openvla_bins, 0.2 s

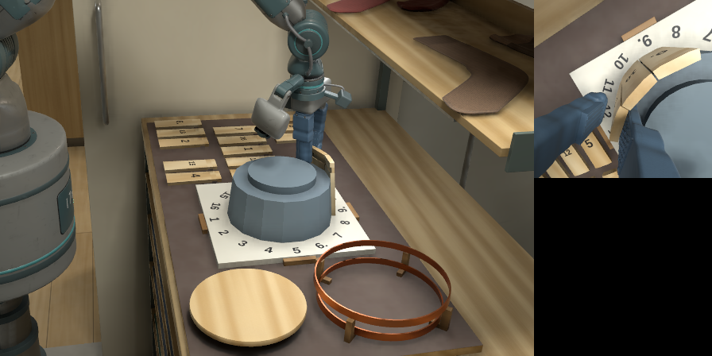R 76 -47 1352, 1 85 53, -53 46 -71, 20. Base. Camera 701, 5 -89 -46

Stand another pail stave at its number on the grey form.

128 129 128 128 128 128 57 128 128 128
